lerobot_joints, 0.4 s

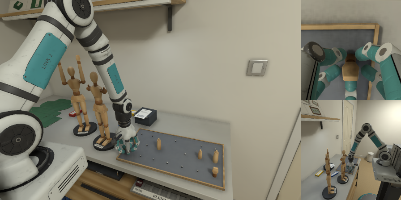R joints 15 36 126 1 18 -44, 449 -99 36, 0 0 -100, 87 49 0, 31, tips 0 -24 146, 23 -7 146, 14 19 146, -14 19 146, -22 -8 146. Torso joints 752. Camera -141 -408 600, 88 26 -41, 26 -96 -4
{"j1.pos": 14.6, "j2.pos": 36.1, "j3.pos": 125.8, "j4.pos": 0.7, "j5.pos": 18.2, "j6.pos": -44.5, "grip.pos": 20, "thumb_x.pos": 0.0, "thumb_y.pos": -23.6, "thumb_z.pos": 146.4, "index_x.pos": 22.8, "index_y.pos": -7.4, "index_z.pos": 146.4, "middle_x.pos": 13.8, "middle_y.pos": 18.9, "middle_z.pos": 146.3, "ring_x.pos": -13.7, "ring_y.pos": 18.9, "ring_z.pos": 146.3, "little_x.pos": -22.5, "little_y.pos": -7.5, "little_z.pos": 146.3, "t1.pos": 751.6}

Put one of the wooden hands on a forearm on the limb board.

{"j1.pos": 14.7, "j2.pos": 38.0, "j3.pos": 125.4, "j4.pos": 0.8, "j5.pos": 16.6, "j6.pos": -44.7, "grip.pos": 19, "thumb_x.pos": 0.0, "thumb_y.pos": -23.3, "thumb_z.pos": 146.0, "index_x.pos": 21.8, "index_y.pos": -7.4, "index_z.pos": 146.4, "middle_x.pos": 12.8, "middle_y.pos": 17.9, "middle_z.pos": 146.3, "ring_x.pos": -12.7, "ring_y.pos": 17.9, "ring_z.pos": 146.3, "little_x.pos": -22.0, "little_y.pos": -7.1, "little_z.pos": 146.1, "t1.pos": 751.6}
